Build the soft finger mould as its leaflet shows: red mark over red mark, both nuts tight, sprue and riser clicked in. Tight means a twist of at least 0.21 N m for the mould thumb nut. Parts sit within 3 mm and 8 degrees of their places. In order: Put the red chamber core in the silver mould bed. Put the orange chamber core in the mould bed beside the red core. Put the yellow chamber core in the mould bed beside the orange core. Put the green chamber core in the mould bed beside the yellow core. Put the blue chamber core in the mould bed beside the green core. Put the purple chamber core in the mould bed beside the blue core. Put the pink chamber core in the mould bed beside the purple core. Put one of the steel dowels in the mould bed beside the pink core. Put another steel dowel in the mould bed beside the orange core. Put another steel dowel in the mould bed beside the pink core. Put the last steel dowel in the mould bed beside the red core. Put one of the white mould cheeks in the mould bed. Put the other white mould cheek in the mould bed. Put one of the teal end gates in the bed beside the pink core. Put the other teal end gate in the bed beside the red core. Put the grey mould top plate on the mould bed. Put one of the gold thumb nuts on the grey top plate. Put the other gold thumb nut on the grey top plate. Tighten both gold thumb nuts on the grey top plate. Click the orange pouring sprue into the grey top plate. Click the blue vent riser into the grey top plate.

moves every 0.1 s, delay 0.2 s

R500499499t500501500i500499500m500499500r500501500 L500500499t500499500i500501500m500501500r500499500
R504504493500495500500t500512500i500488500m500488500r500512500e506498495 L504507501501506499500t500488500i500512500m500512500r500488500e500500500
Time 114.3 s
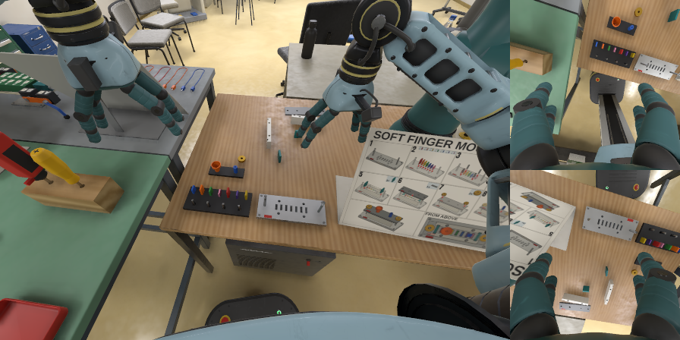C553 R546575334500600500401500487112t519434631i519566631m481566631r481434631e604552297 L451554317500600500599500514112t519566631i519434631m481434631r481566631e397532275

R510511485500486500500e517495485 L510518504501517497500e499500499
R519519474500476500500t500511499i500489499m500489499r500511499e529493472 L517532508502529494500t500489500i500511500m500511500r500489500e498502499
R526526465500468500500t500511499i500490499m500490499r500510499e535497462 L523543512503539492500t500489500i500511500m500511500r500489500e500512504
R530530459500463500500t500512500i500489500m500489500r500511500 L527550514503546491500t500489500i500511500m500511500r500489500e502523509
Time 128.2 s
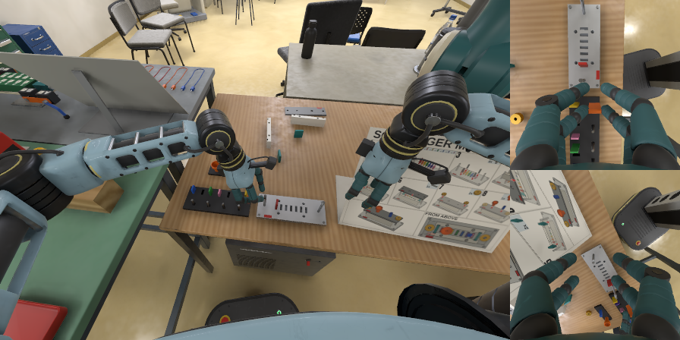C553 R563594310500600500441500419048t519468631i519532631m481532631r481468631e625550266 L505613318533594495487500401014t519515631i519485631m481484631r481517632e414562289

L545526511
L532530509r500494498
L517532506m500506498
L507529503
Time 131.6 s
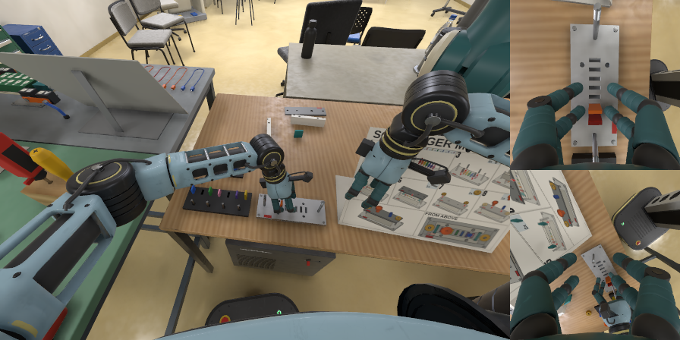C553 R563594309500600500441500419048t519468631i519532631m481532631r481468631e625550266 L527634322534594492487496401032t519524631i519476631m481477630r481522630e440572293

L499489499r500501500
L497478500t500499500i500502499r500499500
L490468502t500496499i500507498m500506499r500493498
L481465504t500499500i500501500m500500501r500499500
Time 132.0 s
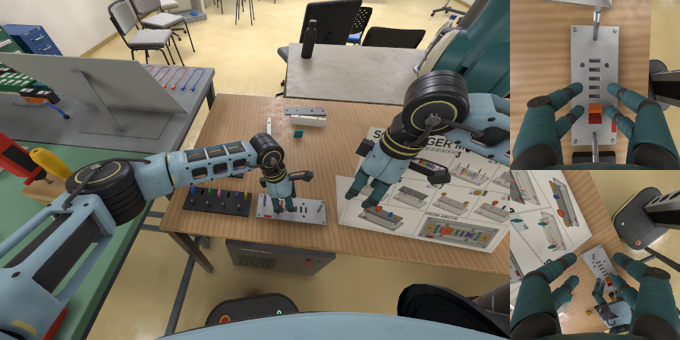C553 R563594309500600500441500419048t519468631i519532631m481532631r481468631e625550266 L527632323534594492488496401032t519524631i519476631m481476631r481524631e440572293

L467471509501500500500t500496499i500506499m500506499r500494499
L456481513502500500500t500500501i500498501m500499501r500502501
L449491516502500500500t500501500
L448497516502500500500
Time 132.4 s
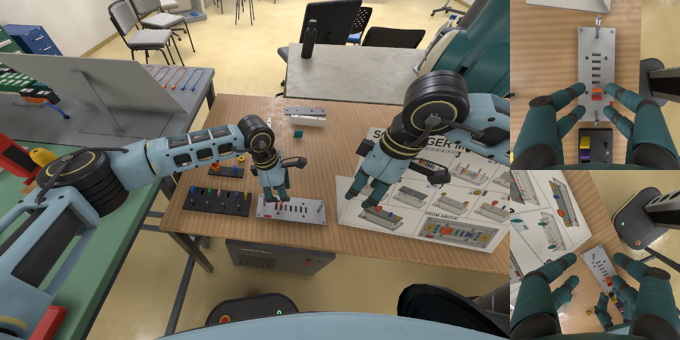C553 R563594309500600500441500419048t519468631i519532631m481532631r481468631e625550266 L519621325534594493488497401024t519521631i519481630m481479631r481519630e433566294

L456507513t500501500m500499500
L467516509
L480522505
L489523502
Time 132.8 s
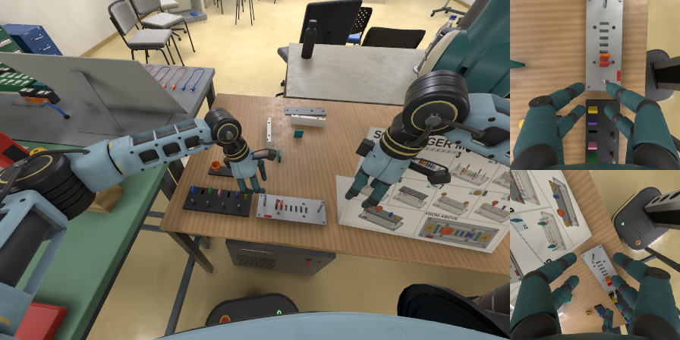C553 R563594309500600500441500419048t519468631i519532631m481532631r481468631e625550266 L502621331535594496488500401028t519522631i519478631m481478631r481522631e420565291

L496516500
L499508499501500500500
hold
hold
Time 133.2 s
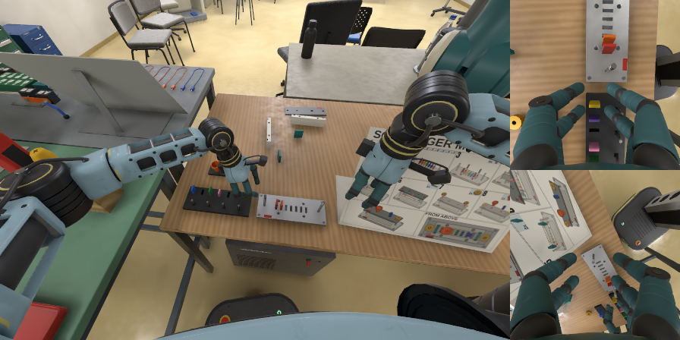C553 R563594309500600500441500419048t519468631i519532631m481532631r481468631e625550266 L499628332534594495488499401028t519522631i519478631m481478631r481522631e418568289

L499499499
L499500499
L499504500
L499508500
L499510500
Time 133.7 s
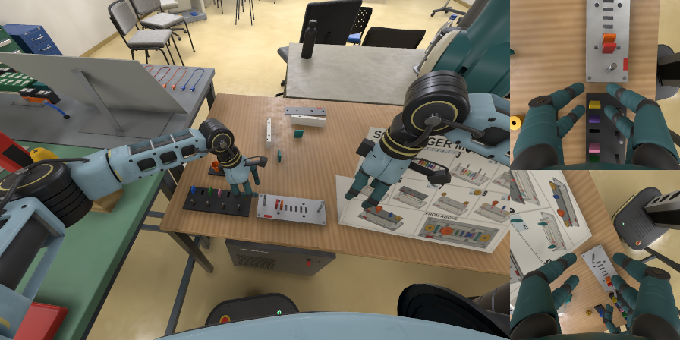C553 R563594309500600500441500419048t519468631i519532631m481532631r481468631e625550266 L499629332534594496488500401028t519522631i519478631m481478631r481522631e418569289

L499510499t500495500i500505500m500505500r500495500
L499510499
L500509498t500495500i500505500m500505500r500495500
L500506499t500497499i500505499m500504499r500495499
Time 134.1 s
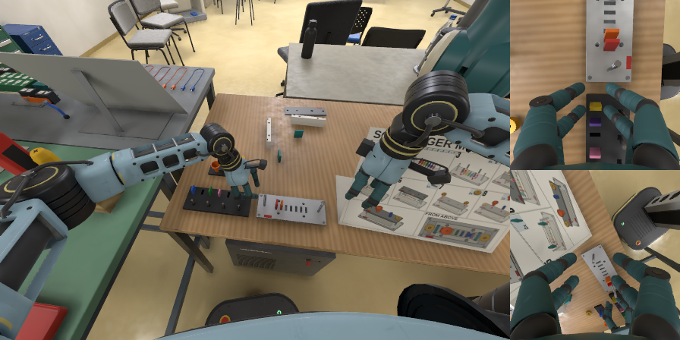C553 R563594309500600500441500419048t519468631i519532631m481532631r481468631e625550266 L498632332534594496488500401024t519520631i519480631m481480631r481520631e418570289

Lt500491497i500514495m500514495r500486495
Lt500486494i500522490m500523490r500477490
Lt500488495m500522490r500478490
Lt500506503i500491504m500500501r500500501
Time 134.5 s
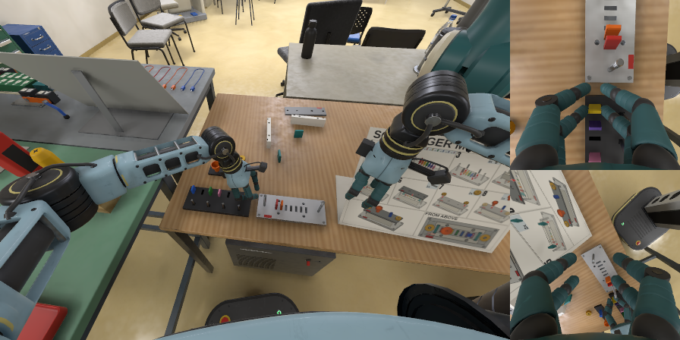C553 R563594309500600500441500419048t519468631i519532631m481532631r481468631e625550266 L499634332534594496488500401006t519512629i519490629m481484631r481515631e419571289

L499497499
L499487499
L499475499m500502500
L501461498m500503499r500497499
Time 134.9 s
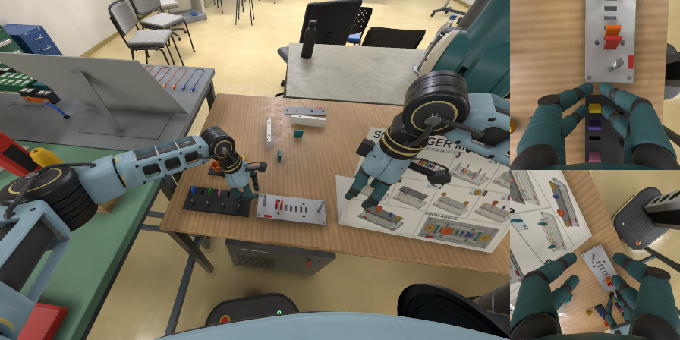C553 R563594309500600500441500419048t519468631i519532631m481532631r481468631e625550266 L499634332534594496488500401009t519514631i519488630m481483632r481517632e419571289

L505454497
L517455493m500503499
L531463489m500503499
L546478485m500504499r500496498
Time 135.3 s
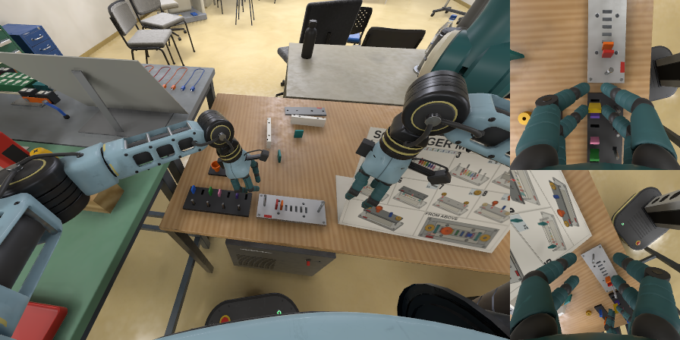C553 R563594309500600500441500419048t519468631i519532631m481532631r481468631e625550266 L500620332534594496488501401014t519515631i519485631m481483632r481517632e418566290

L554491482
L557503481m500504498r500496498
L554512481m500505498
L541525485r500496499
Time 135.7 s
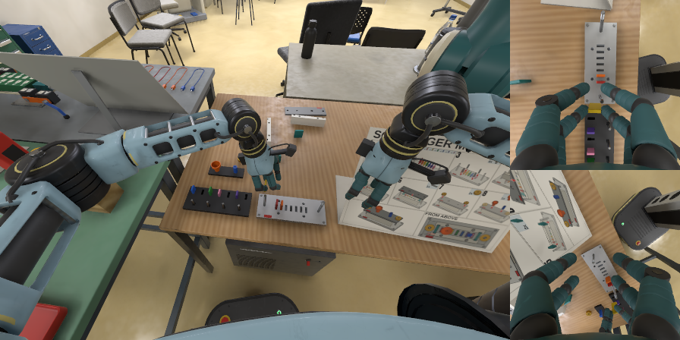C553 R563594309500600500441500419048t519468631i519532631m481532631r481468631e625550266 L516613327534594496488500401014t519515631i519485631m481483632r481516631e427562294

L527536489r500495499
L513539494
L504536497m500505498
L499524498r500494498
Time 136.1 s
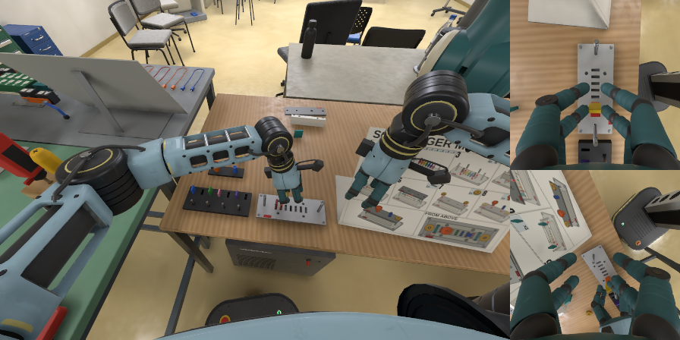C553 R563594309500600500441500419048t519468631i519532631m481532631r481468631e625550266 L530623322533594495488500401014t519515631i519485631m481484631r481517631e440565295

Lm500506498
hold
L499500499
Lr500493498
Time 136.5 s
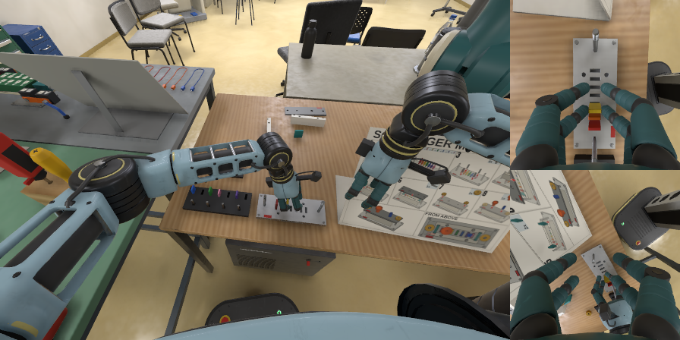C553 R563594309500600500441500419048t519468631i519532631m481532631r481468631e625550266 L531630322534594496488500401014t519515631i519485631m481484631r481516631e442570294

hold
L499501500
L499503500m500507499
L499505500
L499505499m500507498r500493498
L499505499
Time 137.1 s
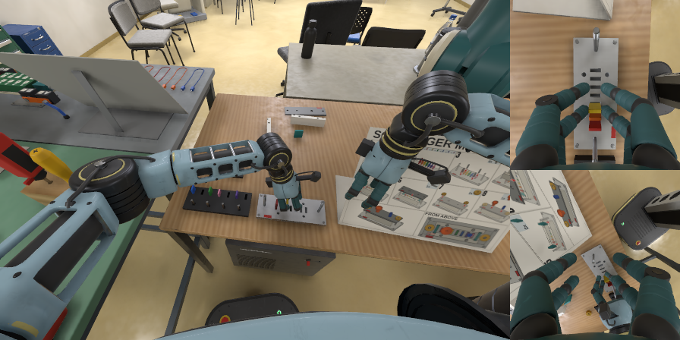C553 R563594309500600500441500419048t519468631i519532631m481532631r481468631e625550266 L531631322534594496488500401014t519515631i519485631m481484631r481516631e442570294

L499505499m500508497r500492497
L500505499
L500504499
L499503499
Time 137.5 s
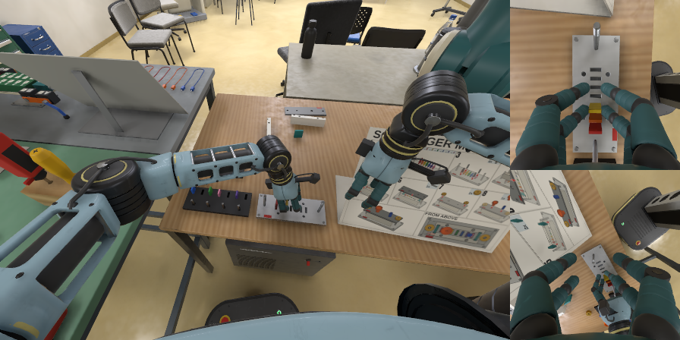C553 R563594309500600500441500419048t519468631i519532631m481532631r481468631e625550266 L531633322534594496488500401014t519515631i519485631m481484632r481516631e442571293

L499501499r500491497
Lm500508497
hold
hold
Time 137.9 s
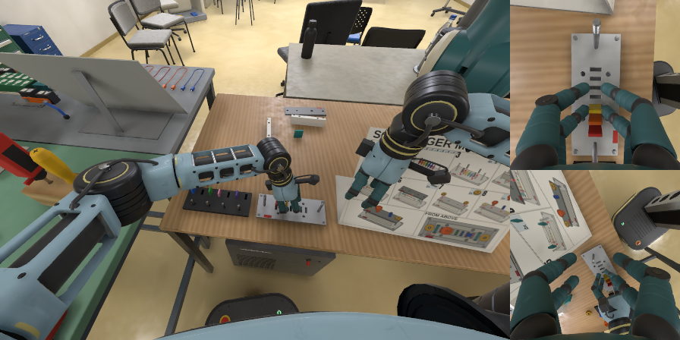C553 R563594310500600500441500419048t519468631i519532631m481532631r481468631e625550266 L531634322534594496488500401014t519515631i519485631m481484631r481516631e443572293

Lt500509500i500491500m500498498r500500498
Lm500496498r500502498
Lm500495498r500503498
Lm500495499r500504499
Lm500495501r500505501
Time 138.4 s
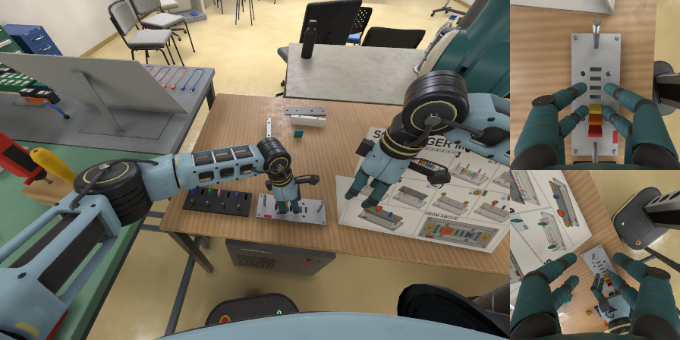C553 R563594310500600500441500419048t519468631i519532631m481532631r481468631e625550266 L531635322534594496488500401026t519522631i519480631m481482630r481517630e443572293

Lr500505502
hold
Lm500499501
hold
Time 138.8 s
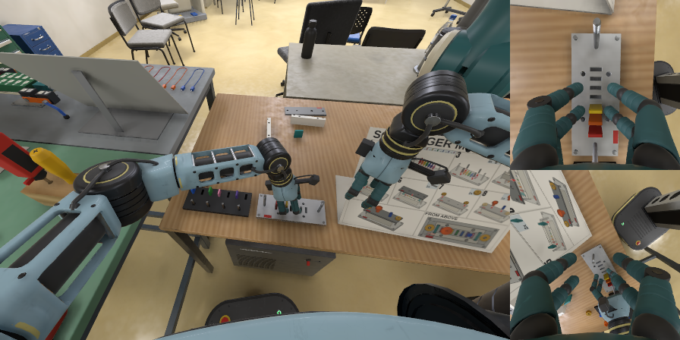C553 R563594309500600500441500419048t519468631i519532631m481532631r481468631e625550266 L531635322534594496488500401031t519524631i519476631m481477630r481522630e443572293

hold
L499487499
L498475499t500499500i500502500m500501500r500499500
L491463501t500496499i500507498m500506499r500493498
L481461502t500499500i500501500m500501500r500499500
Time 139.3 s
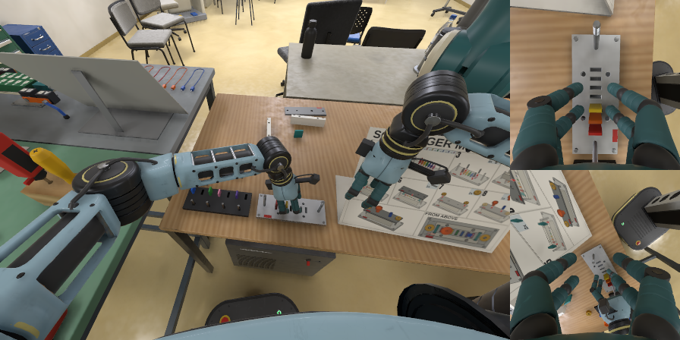C553 R563594309500600500441500419048t519468631i519532631m481532631r481468631e625550266 L531632322534594496488500401032t519524631i519476631m481476631r481524631e442571293

L466471506t500496499i500507498m500506498r500493498
L451486510t500500501i500498501m500499501r500502501
L442499512m500499501
L439505513r500503501
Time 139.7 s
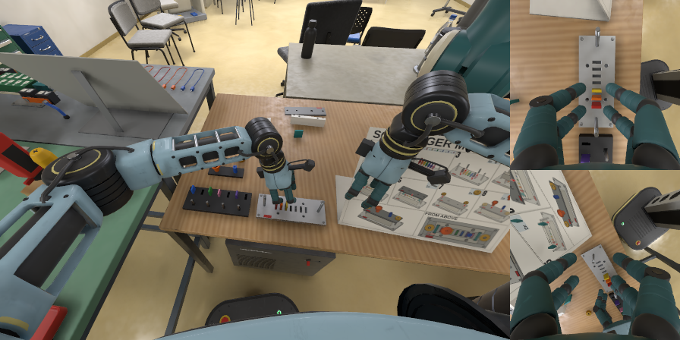C553 R563594309500600500441500419048t519468631i519532631m481532631r481468631e625550266 L523621324534594497488501401023t519521631i519481630m481480630r481519630e436566295

L439508512t500501500i500498500
L439509512
L439509512
L439509512
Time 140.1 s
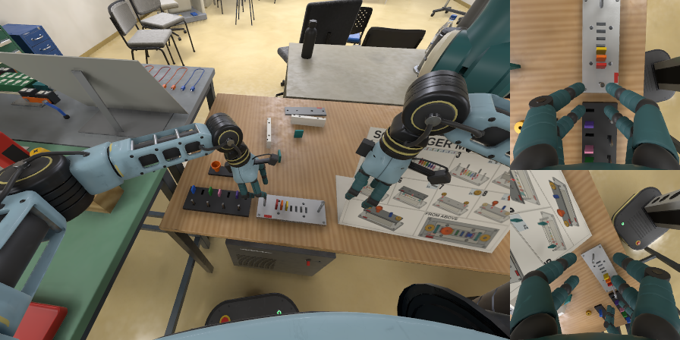C553 R563594309500600500441500419048t519468631i519532631m481532631r481468631e625550266 L502622328535594496488501401027t519522631i519478631m481478631r481522631e420566291

L439509513
L442509512
L453511509
L466512506
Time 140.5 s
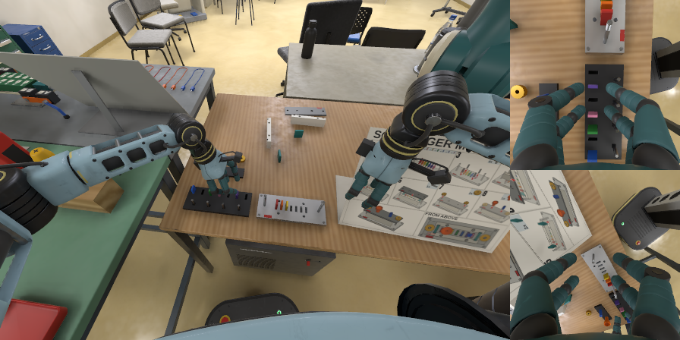C553 R563594309500600500441500419048t519468631i519532631m481532631r481468631e625550266 L480625333535594496488500401028t519522631i519478631m481478631r481522631e407566284

L482508503
L492504501500500501500
hold
hold
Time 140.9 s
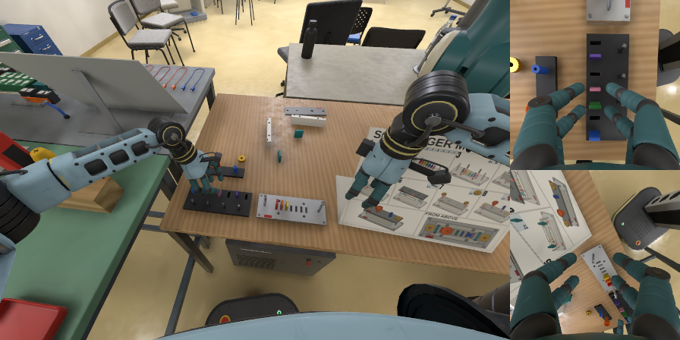C553 R564594309500600500441500419048t519468631i519532631m481532631r481468631e625550266 L469629336535594496488500401028t519522631i519478631m481478631r481522631e401567280

hold
L501503499
L501508498
L501510498
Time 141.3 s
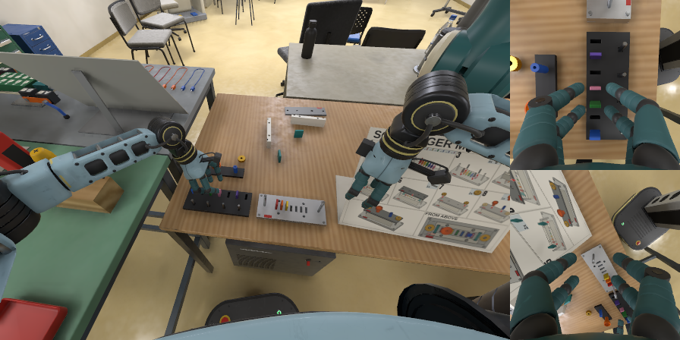C553 R563594309500600500441500419048t519468631i519532631m481532631r481468631e625550266 L469629336534594496488500401028t519522631i519478631m481478631r481522631e401567280

L500511498t500494500i500505500m500506500r500495500
L500510499
L499509499t500494500m500506500r500495500
L499506499t500498499m500502499r500498499
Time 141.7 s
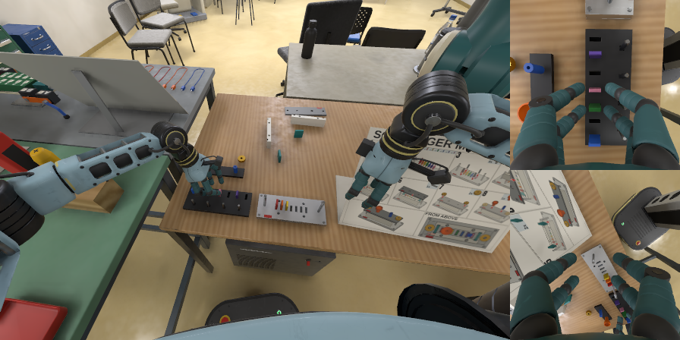C553 R563594309500600500441500419048t519468631i519532631m481532631r481468631e625550266 L469633336534594496488500401023t519520631i519480631m481481631r481520631e402568280

Lt500495498i500507498m500508497r500493498
Lt500492497i500512496m500513495r500487495
Lt500491496i500515494m500517493r500483493
Li500510496m500515494r500485494
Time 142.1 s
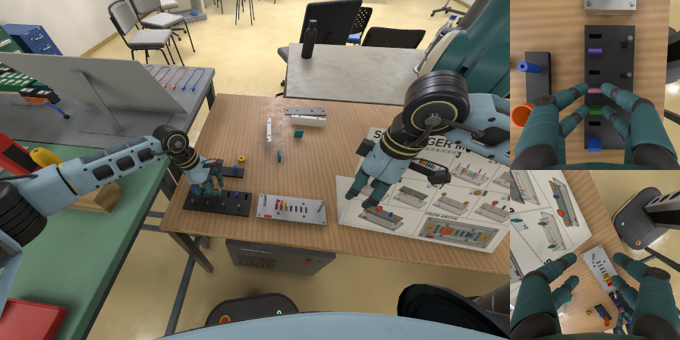C553 R563594309500600500441500419048t519468631i519532631m481532631r481468631e625550266 L469635336534594496488500401012t519514630i519486630m481485631r481517631e402570280

L500498499t500506503i500493504m500500501r500499501
L500489499
L503479499
L510471497i500496501r500497500
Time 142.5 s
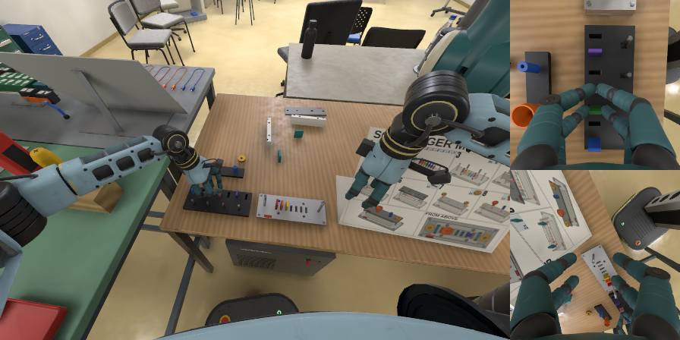C553 R563594309500600500441500419048t519468631i519532631m481532631r481468631e625550266 L469635335534594496488500401003t519511629i519491629m481484631r481517631e402570280

L521469494i500498500m500502499
L537473491m500503499r500496499
L549478488
L557483487
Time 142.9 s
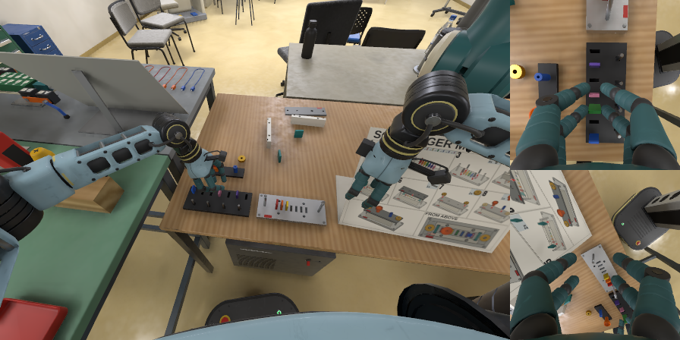C553 R564594309500600500441500419048t519468631i519532631m481532631r481468631e625550266 L474625335534594496488500401013t519515631i519486631m481483632r481517632e402566281

L558484486m500504498r500496498
L558484486e535493519
L558484485r500496498
L558484485m500505499r500495498
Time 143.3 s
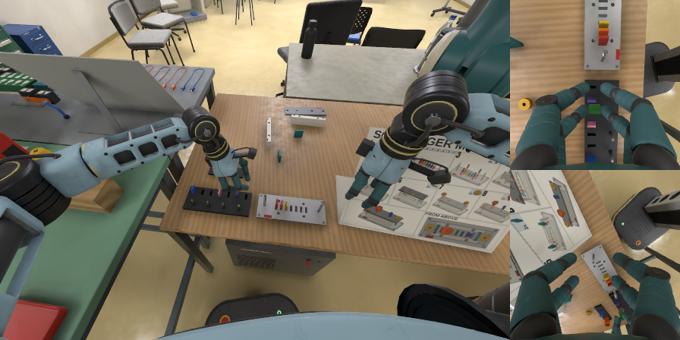C553 R563594309500600500441500419048t519468631i519532631m481532631r481468631e625550266 L494619330533594496488500401013t519515631i519485631m481483632r481516632e412565287

L558485485m500505499
L558485486
L557488486
L551501487m500506498
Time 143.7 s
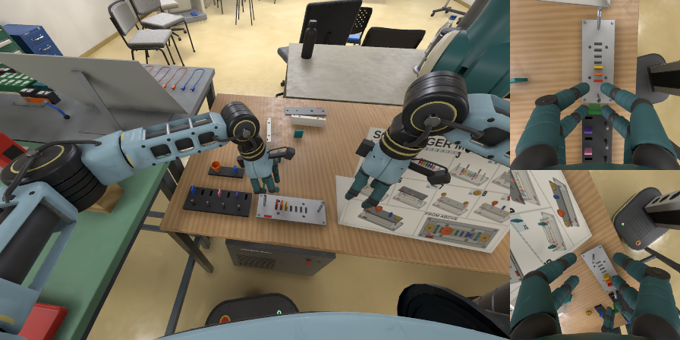C553 R563594309500600500441500419048t519468631i519532631m481532631r481468631e625550266 L515614326533594496488500401013t519515631i519485631m481483632r481516631e426562294

L542516489
L527532493r500495498
L513542496m500507498r500494498
L503543499
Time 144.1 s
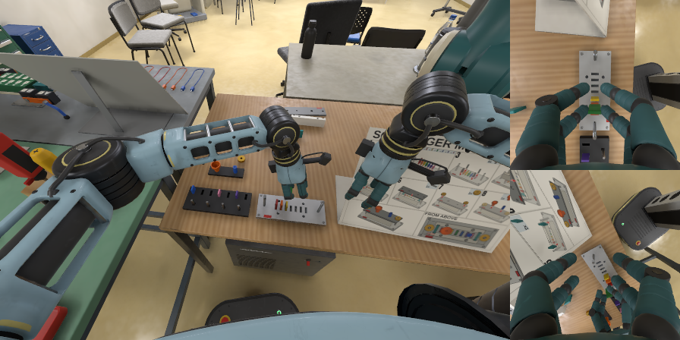C553 R563594309500600500441500419048t519468631i519532631m481532631r481468631e625550266 L533615321533594495488499401013t519515631i519485631m481484631r481516631e442562296

L499538499
L498524499m500507498
hold
hold
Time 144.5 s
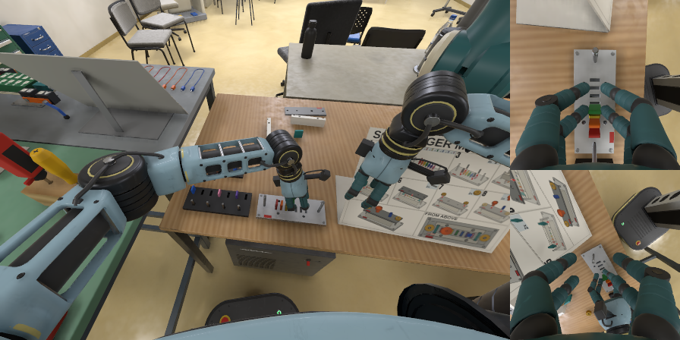C553 R563594309500600500441500419048t519468631i519532631m481532631r481468631e625550266 L535630321533594495488500401013t519515631i519485631m481484631r481516631e447568294

Lm500508498r500493499
Lm500508497r500493498
hold
hold
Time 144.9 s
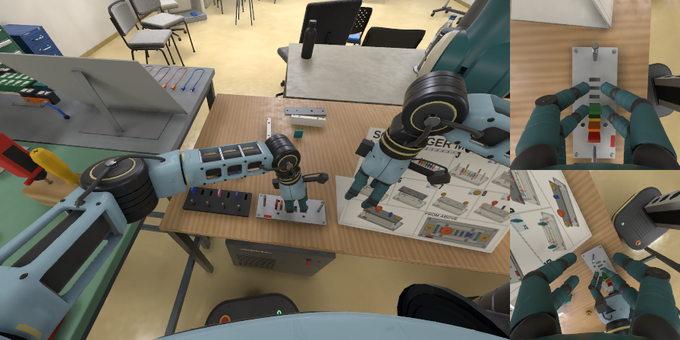C553 R563594309500600500441500419048t519468631i519532631m481532631r481468631e625550266 L535631321534594496488500401013t519515631i519485631m481484631r481516632e446570294

Lr500492498
L499500499r500492497
L499502500500500499500
L498504500m500508497r500491497
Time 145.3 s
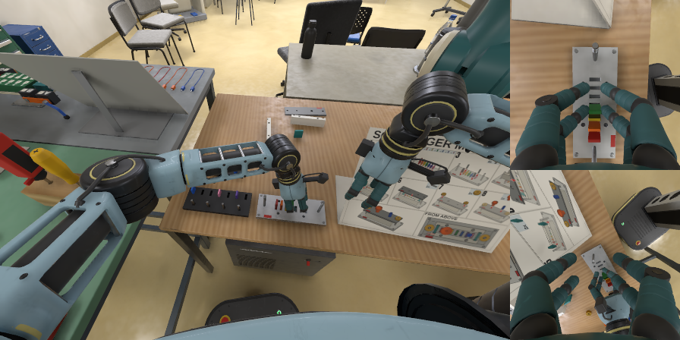C553 R563594309500600500441500419048t519468631i519532631m481532631r481468631e625550266 L535631321534594496488500401013t519515631i519485631m481484631r481516632e446570294

L498505500
L499505499
L500505498r500491497
L499505499
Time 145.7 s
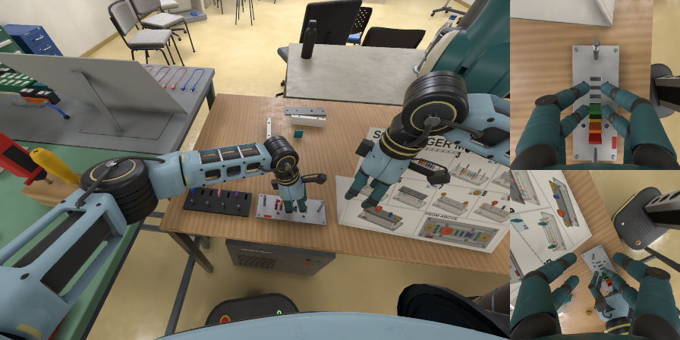C553 R563594309500600500441500419048t519468631i519532631m481532631r481468631e625550266 L535633321534594496488500401013t519515631i519485631m481484631r481516631e446570294

L499506499r500490497
L499505499
Lm500509498
hold
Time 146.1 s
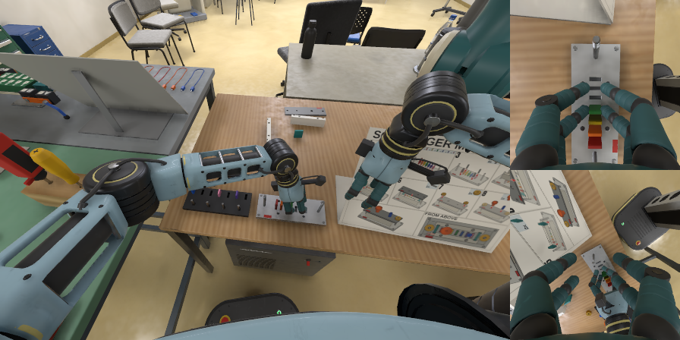C553 R563594309500600500441500419048t519468631i519532631m481532631r481468631e625550266 L535635321534594496488500401013t519515631i519485631m481484631r481516632e446571293

Lr500490496
Lm500510497
hold
Lt500507500i500493500m500503497r500497497
Lt500509500i500491500m500499497r500501497
Lm500498498r500502498
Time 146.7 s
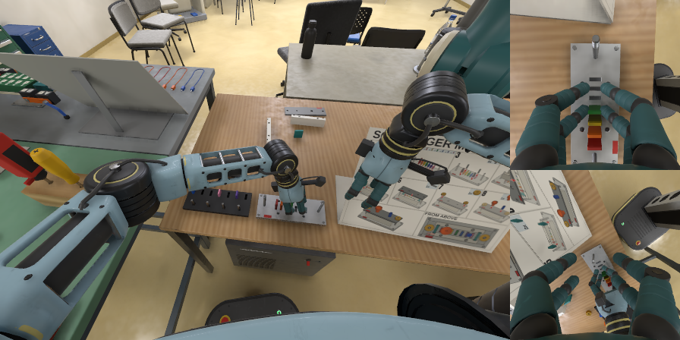C553 R563594310500600500441500419048t519468631i519532631m481532631r481468631e625550266 L535635321534594496488500401013t519515631i519485631m481484632r481515631e447572293

Lm500497499r500503499
Lm500496500r500504500
Lm500495501r500505501
Lr500505502
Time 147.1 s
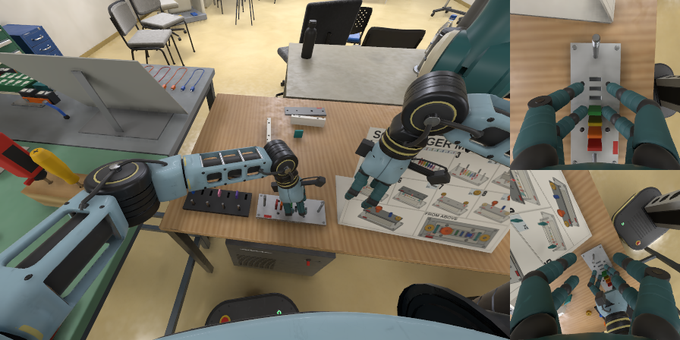C553 R563594309500600500441500419048t519468631i519532631m481532631r481468631e625550266 L535636321534594496488500401030t519523631i519477631m481482629r481518629e447572293

Lm500497501
Lm500498501
hold
hold
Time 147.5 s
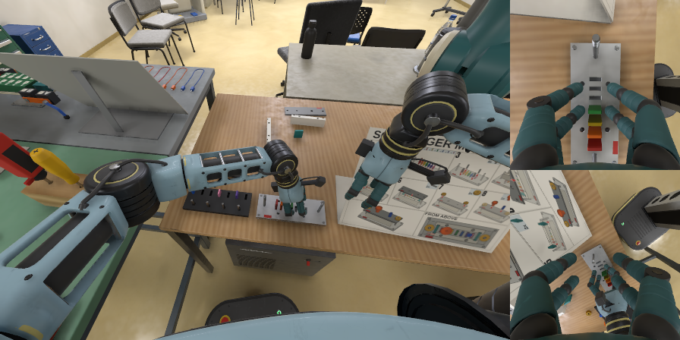C553 R563594309500600500441500419048t519468631i519532631m481532631r481468631e625550266 L535636321534594496488500401031t519524631i519476631m481477630r481523631e447572293

L498489499
L493478498500501500500t500499500i500501500m500501500r500499500
L479471496499504500500t500495499i500507499m500506499r500494499
L463470493499507500500t500499500i500501500m500501500r500499500
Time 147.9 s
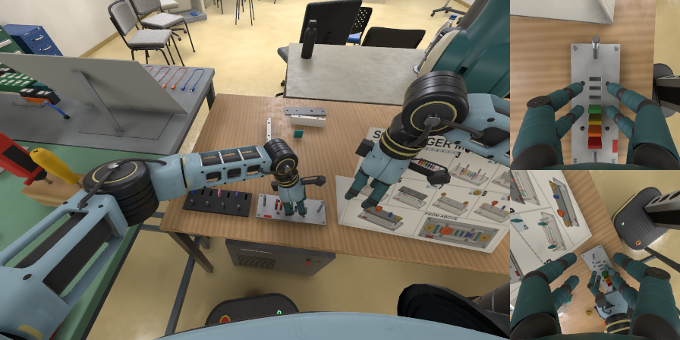C553 R563594309500600500441500419048t519468631i519532631m481532631r481468631e625550266 L535634321534594496488500401031t519524631i519476631m481476631r481524631e446571293

L450471492499509500500m500501500r500499500
L443471491498510501500t500501500i500498500
L441471490498511501500
L441472490498511502500
